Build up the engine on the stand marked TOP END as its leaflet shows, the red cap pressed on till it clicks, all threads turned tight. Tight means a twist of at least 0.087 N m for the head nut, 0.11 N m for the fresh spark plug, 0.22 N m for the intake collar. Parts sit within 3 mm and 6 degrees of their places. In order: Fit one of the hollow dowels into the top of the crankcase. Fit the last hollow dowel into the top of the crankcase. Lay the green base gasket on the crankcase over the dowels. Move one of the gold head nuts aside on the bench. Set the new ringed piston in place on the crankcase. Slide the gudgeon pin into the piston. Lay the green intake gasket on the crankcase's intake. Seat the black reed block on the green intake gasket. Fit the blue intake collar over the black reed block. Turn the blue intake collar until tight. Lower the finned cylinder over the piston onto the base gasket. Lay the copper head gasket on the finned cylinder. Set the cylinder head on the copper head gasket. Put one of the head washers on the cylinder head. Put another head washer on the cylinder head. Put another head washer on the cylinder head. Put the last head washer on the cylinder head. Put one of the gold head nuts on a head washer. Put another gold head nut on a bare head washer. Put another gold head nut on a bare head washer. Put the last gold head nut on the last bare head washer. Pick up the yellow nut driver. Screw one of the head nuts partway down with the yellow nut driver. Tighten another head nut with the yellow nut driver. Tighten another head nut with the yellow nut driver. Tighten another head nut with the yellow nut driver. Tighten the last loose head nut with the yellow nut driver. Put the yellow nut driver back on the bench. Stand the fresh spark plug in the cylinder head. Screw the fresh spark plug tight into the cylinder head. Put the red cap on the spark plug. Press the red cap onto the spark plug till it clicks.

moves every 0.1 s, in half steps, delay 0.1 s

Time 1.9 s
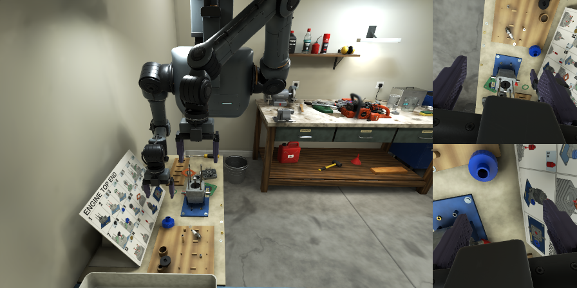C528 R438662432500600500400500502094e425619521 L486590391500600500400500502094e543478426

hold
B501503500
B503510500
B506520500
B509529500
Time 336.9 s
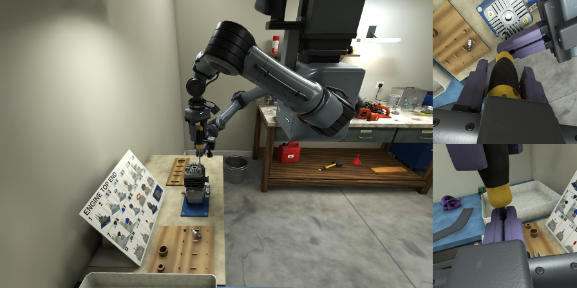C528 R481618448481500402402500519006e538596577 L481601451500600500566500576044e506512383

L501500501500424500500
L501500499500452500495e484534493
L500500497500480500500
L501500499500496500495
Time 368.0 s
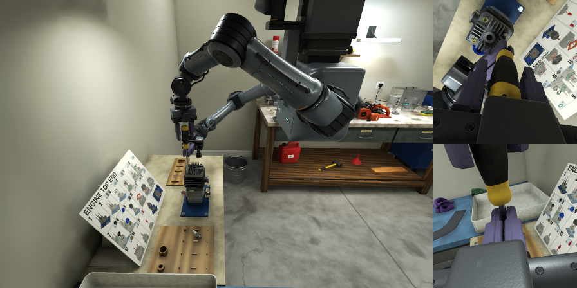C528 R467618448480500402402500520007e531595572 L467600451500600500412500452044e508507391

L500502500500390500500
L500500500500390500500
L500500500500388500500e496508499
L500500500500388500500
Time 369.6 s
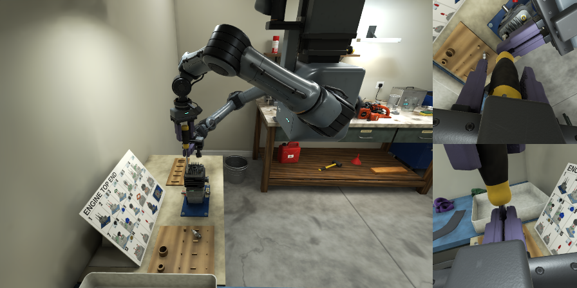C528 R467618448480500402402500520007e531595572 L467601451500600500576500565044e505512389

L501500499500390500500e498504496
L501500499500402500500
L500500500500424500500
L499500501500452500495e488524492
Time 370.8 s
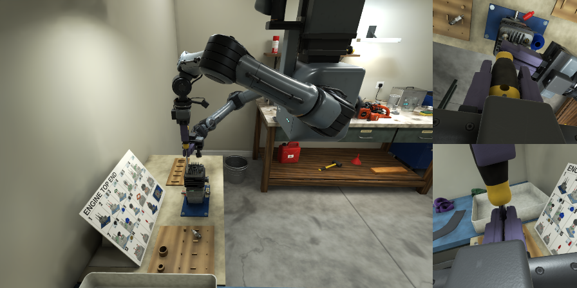C528 R467618448480500402402500520007e531595572 L467601451500600500494500600032e503517388

L500500500500500500495
hold
L500500500500500500495
L500500500500512500500
L500500500500536500500e511476505
L500500500500564500500
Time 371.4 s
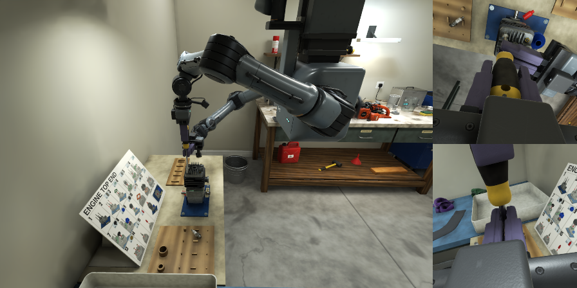C528 R467618448480500402402500520007e531595572 L467601451500600500501500600032e503517388

R500498500500498500497 L500500500500590500500e514472508
L500500500500604500500
L500500500500610500500
R501500499500500500507 L500500500500610500500
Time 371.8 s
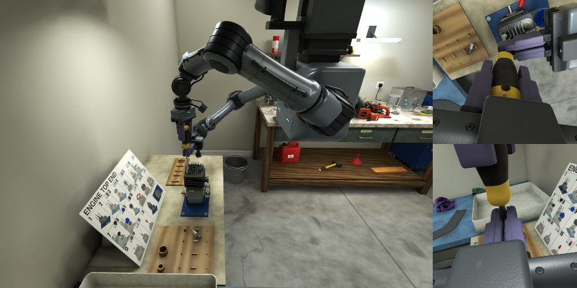C528 R467618448481500402402500519007e531595572 L467601451500600500565500576032e506511390

L500500500500610500500
L500500500500610500500
L500500500499612501500e519474515
R501500499500500500500 L500500500499612501500
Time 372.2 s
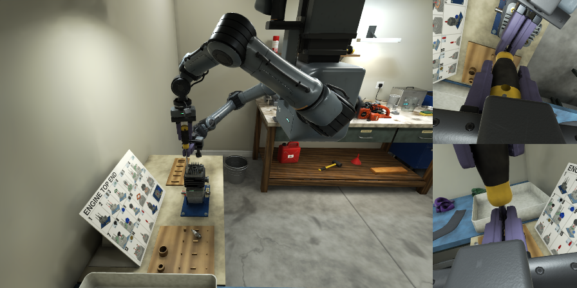C528 R467618448481500402402500519007e531595572 L467601451500600500600500503032e508507391

L500500500500610500504e522472518
L500500500500610500500
L500500500499610501500
L500500500499610501500e507490507
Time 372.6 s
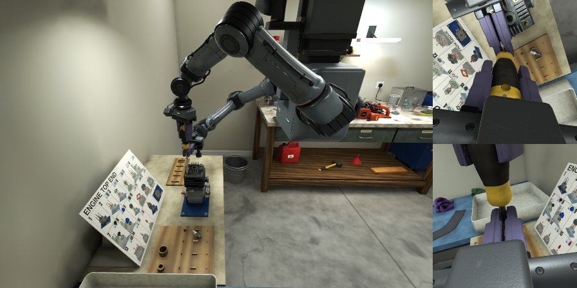C528 R467618448481500402402500519007e531595572 L467601451501600500569500427032e513501395

L497500500501610501500e499500499
L497500500500610500500e501500499
L499500501501610501500e501500499
L499500501501612501500e500498497
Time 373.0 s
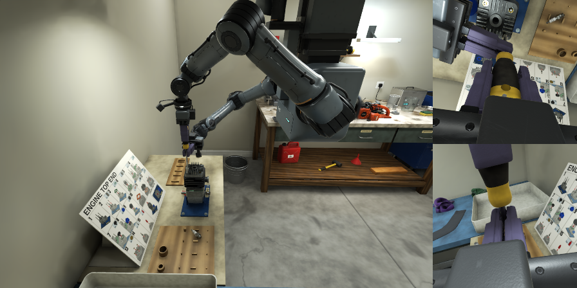C528 R467618448481500402402500519007e531595572 L467601451500600499493499400032e514500397

L499500501501612501500e500500497
L499500501500610500500e498502496
L499500501500610500500e500500497
L500498500501610499500e501496499
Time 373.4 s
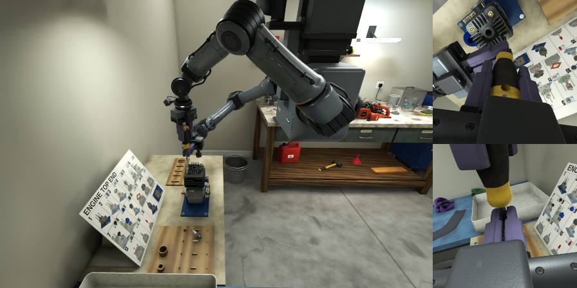C528 R467618448480500402402500520007e531595572 L467601451500600499421499439032e514500397

L500500500501612499500e500500497
L500500500501612499500e498504496
L500500500501610499500e501498501
L500500500501610499500e501498501
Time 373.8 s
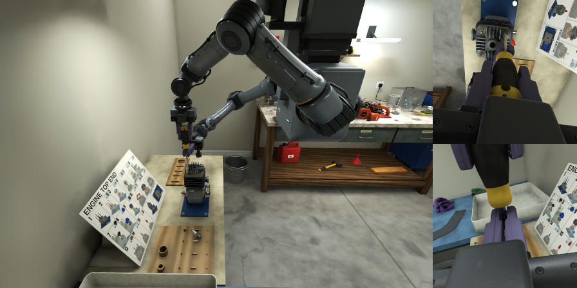C528 R467618448481500402402500519007e531595572 L467601451500600500402500518032e514500397

L500500500500610500500e499502499
L500500500500610500500
L500500500500610500500
L500500500500598500500
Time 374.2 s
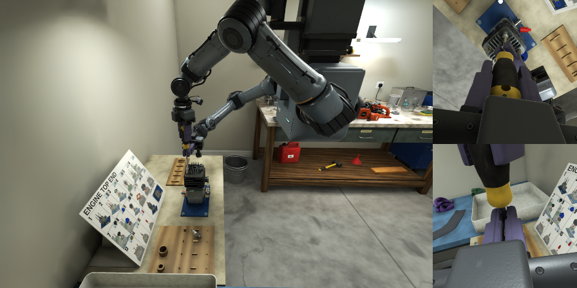C528 R467618448481500402402500519007e531595572 L467601451500600500447500585032e515499397

L501500501500576500500
L501500501500548500500
L500500500500522500500
R500500500
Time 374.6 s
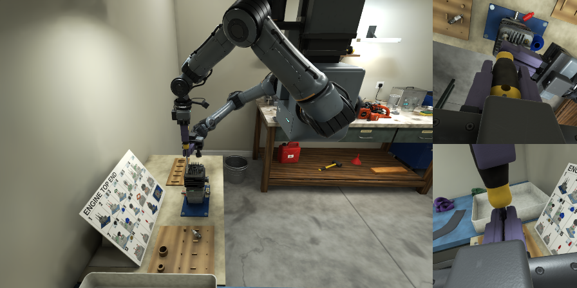C528 R467618448481500402402500519007e531595572 L467601451500600500494500600032e518496400

L500500500
hold
L500500500500500500512
hold
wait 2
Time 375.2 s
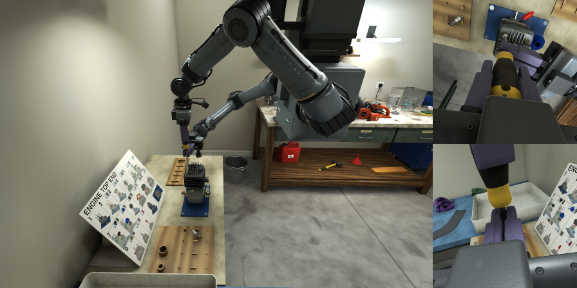C528 R467618448481500402402500519006e531595572 L467601451500600500495500600032e518495401

hold
hold
L500500500500486500500
L500498500500464500500
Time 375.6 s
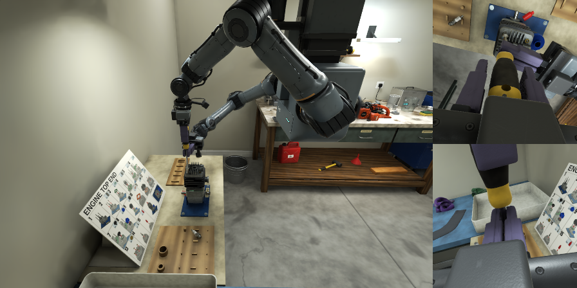C528 R467618448481500402402500519006e531595572 L467601451500600500494500600044e518495400

L500498500500438500500
L500500500500412500500
L500500500500394500500
L500500500500390500500
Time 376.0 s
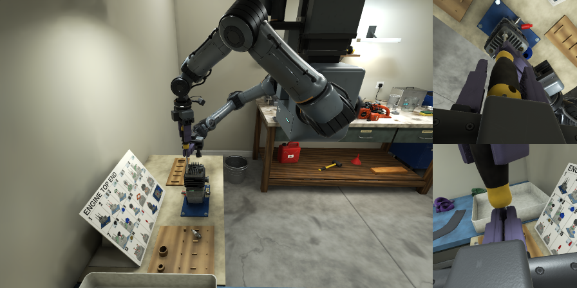C528 R467618448481500402402500519006e531595572 L467601451500600500443500582044e515498398

L500500500500390500500
L500500500500390500500
L500500500500390500500
L500502500500390500500
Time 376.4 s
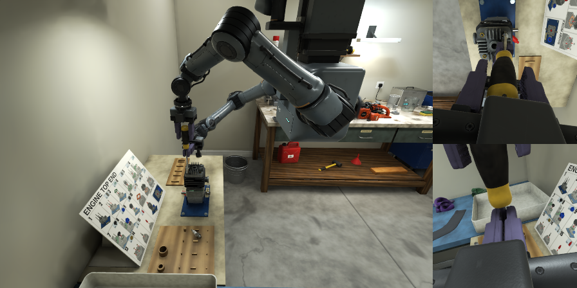C528 R467618448481500402402500519006e531595572 L467601451500600500401500512044e511504393

L500502500500390500500
L500500500500390500500
L501500501500390500500
L500500500500390500500e489520495
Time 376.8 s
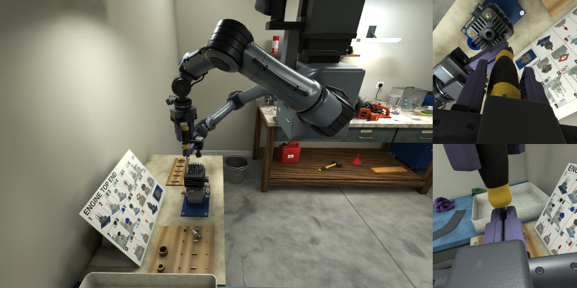C528 R467618448481500402402500519006e531595572 L467601451500600500424500435044e507510390

L500500500500390500500e497504500
L500500500500390500500
L501500501500390500500e500500503
L500500500500390500500e503494503
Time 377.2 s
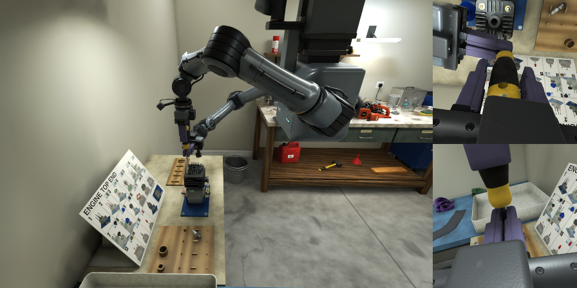C528 R467618448481500402402500519006e531595572 L467601451500600500498500400044e505513389

L500500500500390500500e502496504
L500500500500390500500e499500501
L500500500500388500500e499502501
L500500500500390500500e500502500
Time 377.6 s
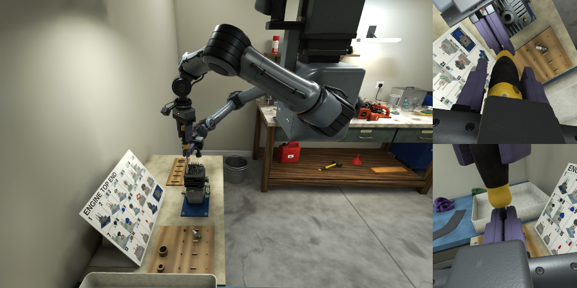C528 R467618448481500402402500519006e531595572 L467601451500600500573500432044e505512389

L500500500500390500500e500502500
L500498500500390500500e501496501
L500500500500390500500e499500501
L500500500500390500500e500500500
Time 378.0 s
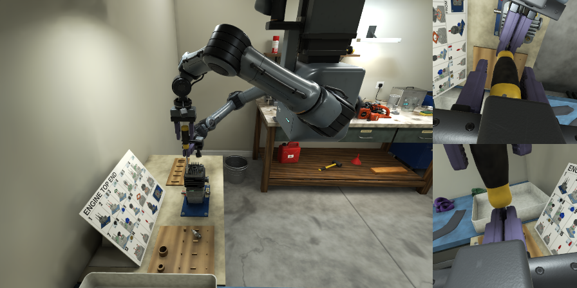C528 R467618448481500402402500519006e531595572 L467601451500600500600500508044e505512389

L500500500500390500500e500502500
L500500500500388500500e501498501
L501500501500388500500
L500500500500390500500e491516495
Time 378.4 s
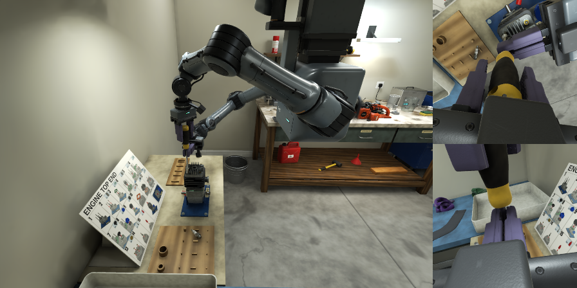C528 R467618448481500402402500519006e531595572 L467601451500600500560500580044e505512389

L499502499500402500500
L500500500500424500500
L501500501500452500495
L500500500500480500500
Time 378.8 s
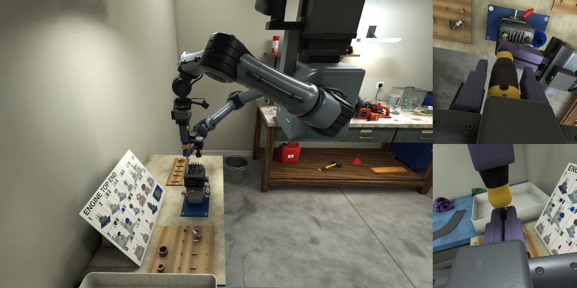C528 R467618448481500402402500519006e531595572 L467601451500600500499500600044e503516388

L500500500500496500495
hold
L500500500500500500495
hold
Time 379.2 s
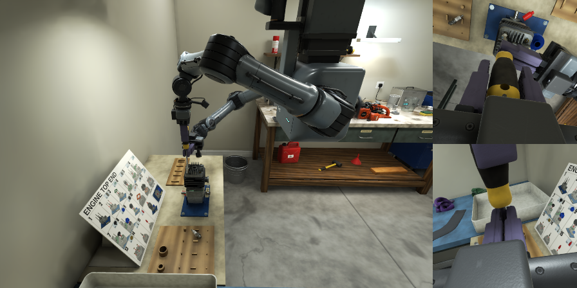C528 R467618448481500402402500519006e531595572 L467601451500600500494500600034e503517388

L500500500500500500495
hold
L500500500500502500495
hold
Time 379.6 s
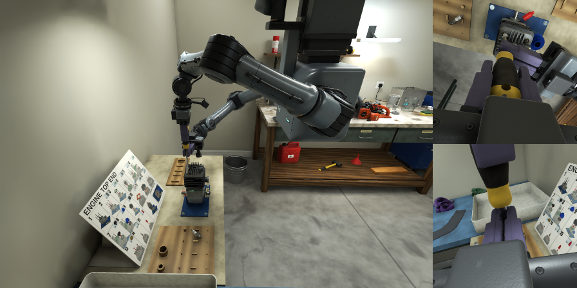C528 R467618448481500402402500519007e531595572 L467601451500600500494500600032e503517388

L500500500500512500495
L500500500500534500500e510480504
L500500500500562500500
L500500500500590500500e514472508
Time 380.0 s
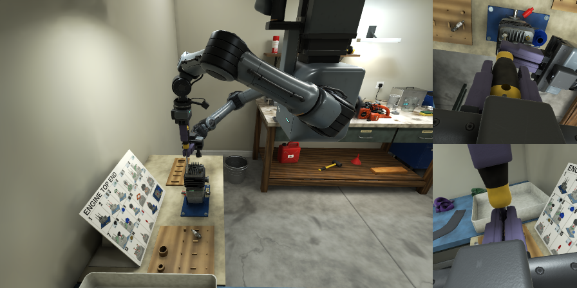C528 R467618448481500402402500519007e531595572 L467601451500600500513500599032e504515388

L500500500500606500500
L500500500500610500500
L500500500500610500500
L500500500500610500500
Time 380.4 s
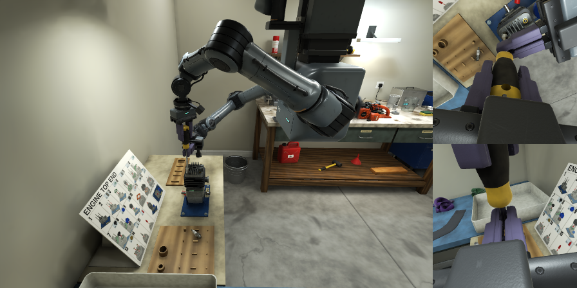C528 R467618448481500402402500519007e531595572 L467601451500600500579500561032e506510390

L500500500500612500500
L500500500499612501500e517474514
L500502500500610503500
L500502500500610500500e520472517
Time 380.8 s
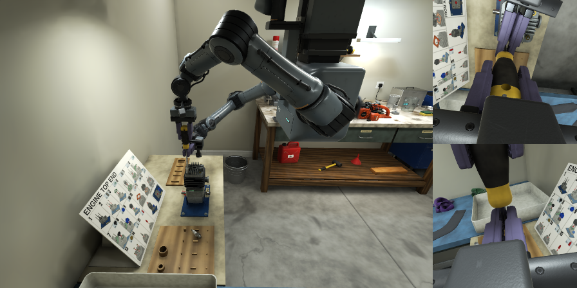C528 R467618448481500402402500519007e531595572 L467601451500600500598500482032e509505393

L500502500500610500500
L500502500499610501500
L500502500500610503500e507492507
L500502500501612501504e500500500
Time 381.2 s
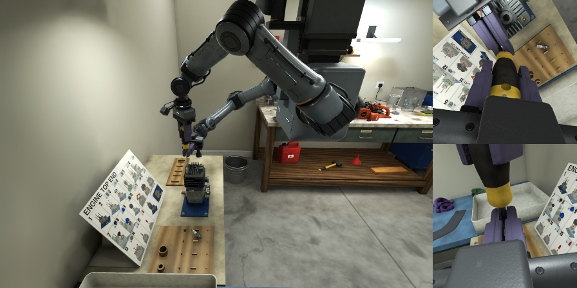C528 R467618448481500402402500519007e531595572 L467601451500600500553500415032e513500396

L499502501500612500500e500500500
L499502501500610500500e500502500
L500502500500610500500e499502499
L500502500501610501500e498500496
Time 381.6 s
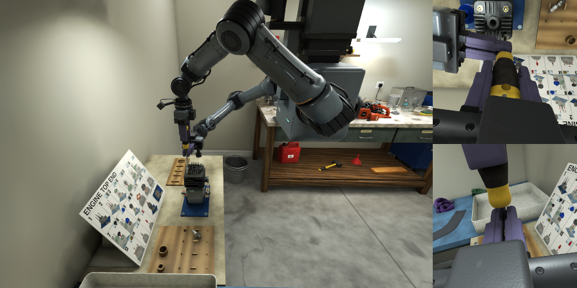C528 R467618448481500402402500519007e531595572 L467601451500600499472499404032e514500397

L500502500500610500500e497502497
L499502501500610500500e500502500
L499502501501610499500e501500501
L500502500501610499500e499500499
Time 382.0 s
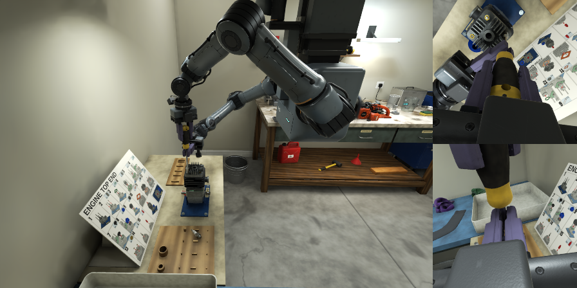C528 R467618448481500402402500519007e531595572 L467601451500600499410500456032e514500397

L500502500500612500500e496504496
L500502500500612500500
L500502500501610499500e500500500
L500502500500610500500e494506494
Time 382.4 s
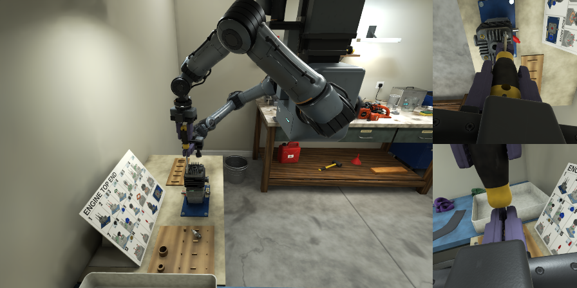C528 R467618448481500402402500519007e531595572 L467601451500600500408500538032e514499397

L500502500500610500500
L500502500500610500500
L500502500500600500500
L501502501500576500500
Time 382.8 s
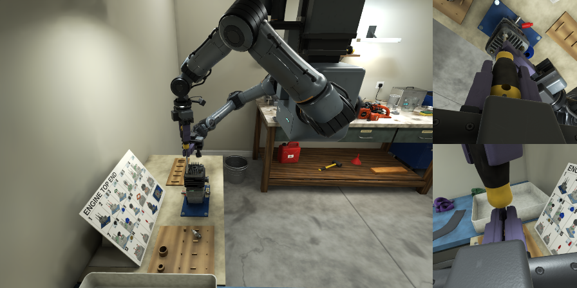C528 R467618448481500402402500519007e531595572 L467601451500600500465500594032e515498398

L501502501500548500500
L500502500500522500500
hold
hold
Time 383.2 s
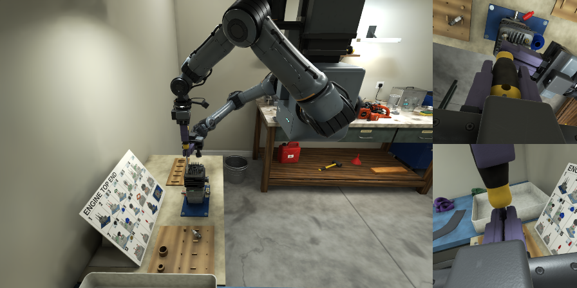C528 R467618448481500402402500519007e531595572 L467601451500600500495500600032e518496400

L500502500500498500512
hold
hold
hold
L500500500500496500500
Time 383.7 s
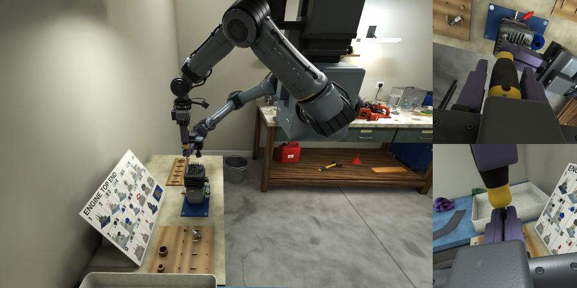C528 R467618448481500402402500519006e531595572 L467601451500600500495500600044e517496400

L500500500500476500500
L500500500500452500500
L500500500500424500500
L500500500500400500500
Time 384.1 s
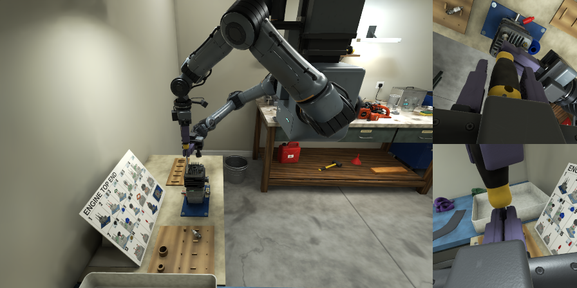C528 R467618448481500402402500519006e531595572 L467601451500600500470500595044e516497399

L500500500500390500500
L501500501500390500500
L500500500500390500500
L500500500500390500500
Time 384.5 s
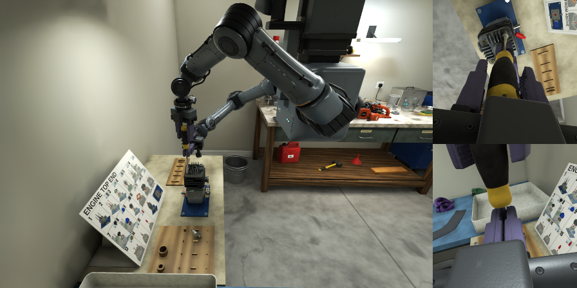C528 R467618448481500402402500519006e531595572 L467601451500600500410500543044e512502395

L500500500500390500500
L500500500500390500500
L500500500499390501500
L500502500499390501500
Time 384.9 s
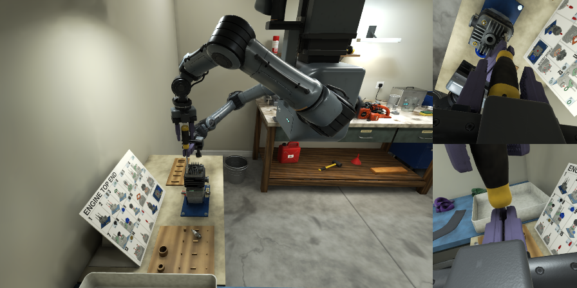C528 R467618448481500402402500519006e531595572 L467601451500600500408500461044e508508391

L500502500500390500500
L500500500500390500500e496510496
L500500500500390500500e500500500
L501500501500390500500e501498501
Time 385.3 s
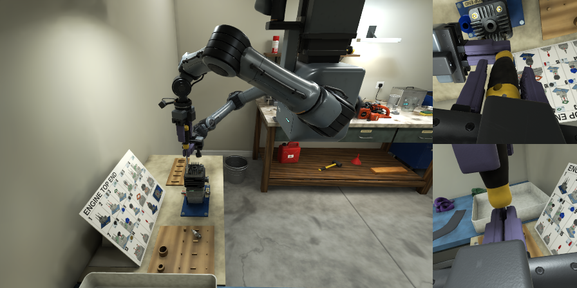C528 R467618448481500402402500519006e531595572 L467601451500600500467500406044e505513389

L500500500500390500500e500500500
L500500500500390500500e501496501
L500500500500390500500
L500500500500388500500e500500500
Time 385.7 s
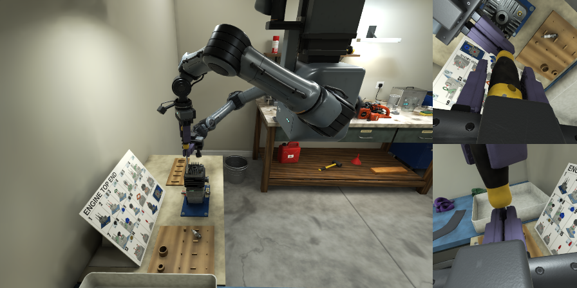C528 R467618448481500402402500519006e531595572 L467601451500600500548500412044e505512389

L500500500500388500500
L500500500500390500500e501498501
L500502500500390500500e503496503
L500500500499390501500e503494503
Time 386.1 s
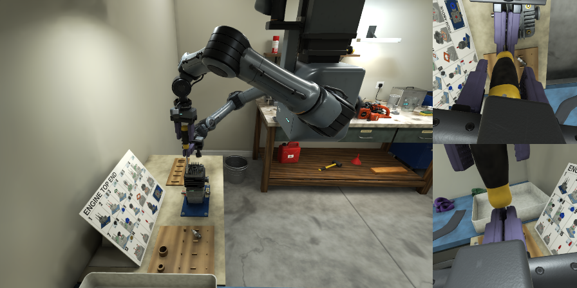C528 R467618448481500402402500519006e531595572 L467601451500600500597500477044e505513389

L501500501500390500500e499502499
L500500500500390500500e500500500
L499500499500388500500e501498501
L500498500500388500500e500500500
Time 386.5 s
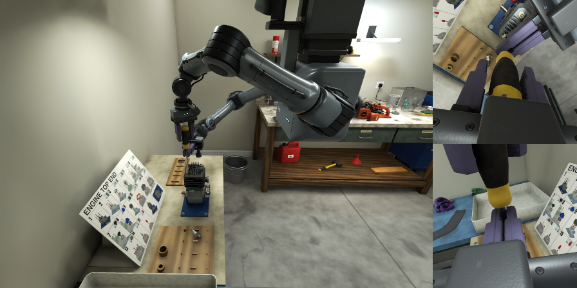C528 R467618448481500402402500519006e531595572 L467601451500600500582500557044e505513389

L500500500500390500500
L500500500500394500500e490520493
L500500500500412500500e496510493
L501500501500438500495e491518495
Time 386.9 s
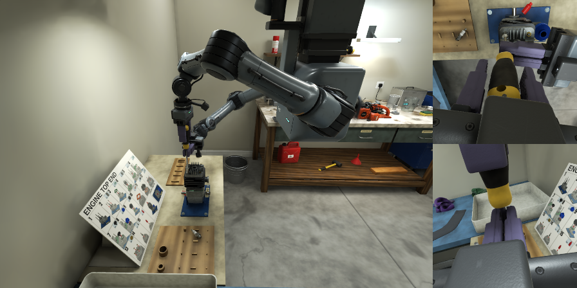C528 R467618448481500402402500519006e531595572 L467601451500600500516500599044e504515389

L500502500500468500500
L500500500500488500495
hold
L500500500
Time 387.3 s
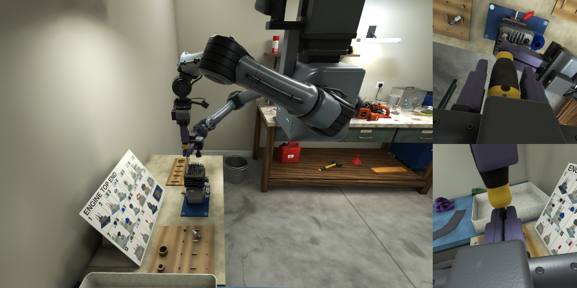C528 R467618448481500402402500519006e531595572 L467601451500600500494500600039e503517388

L500500500500502500495
hold
L500500500500500500495
hold
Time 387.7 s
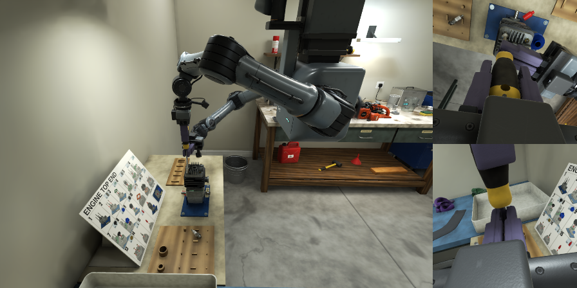C528 R467618448481500402402500519007e531595572 L467601451500600500495500600032e503517388

L500500500500500500495
hold
L500500500500500500495
L500500500500504500500
L500500500500522500500e509484503
L500500500500546500500e513474507
L500502500500574500500
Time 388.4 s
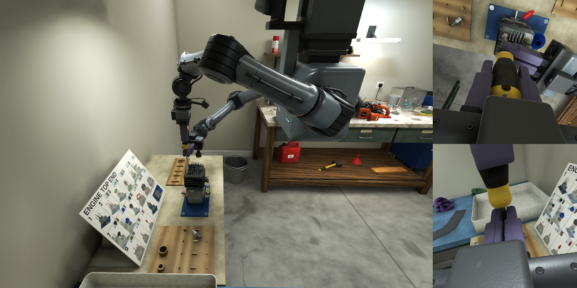C528 R467618448481500402402500519007e531595572 L467601451500600500501500600032e503516388

L500502500500596500500e513476510
L500502500500604500500
L500502500501606501500
L500502500500606500500
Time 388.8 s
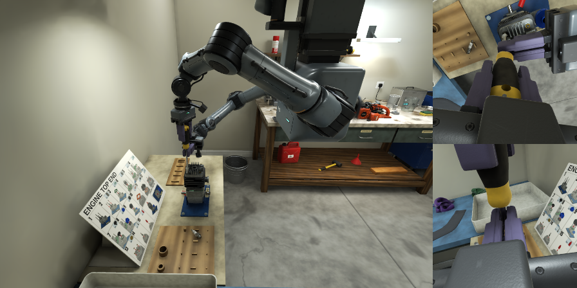C528 R467618448481500402402500519007e531595572 L467601451500600500562500578032e506511390

L500502500499606501500
L500502500499606501500
L500502500500608500500
L500502500500608500500e519472515
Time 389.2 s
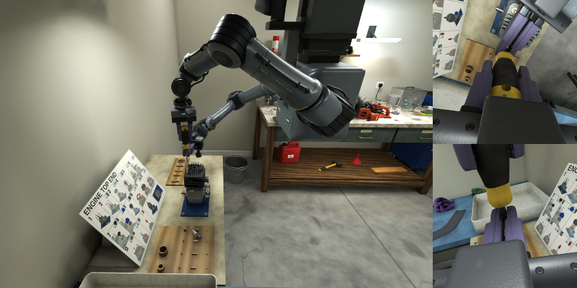C528 R467618448481500402402500519007e531595572 L467601451500600500600500510032e509507392

L500502500499608501500
L500502500499608501500
L500502500500608500500
L500502500500610500500e509490508
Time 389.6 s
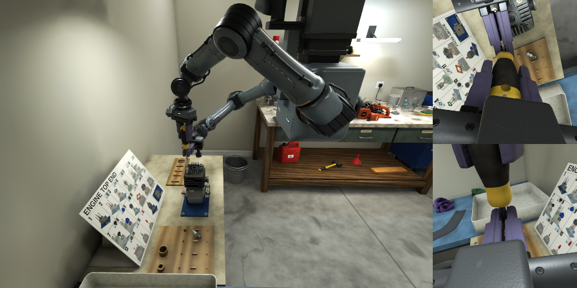C528 R467618448481500402402500519007e531595572 L467601451500600500577500436032e512501395

L500502500500610500500e503496503
L500502500500612500500e500500500
L500502500500612500504e499500501
L501502501500610500500e500500503
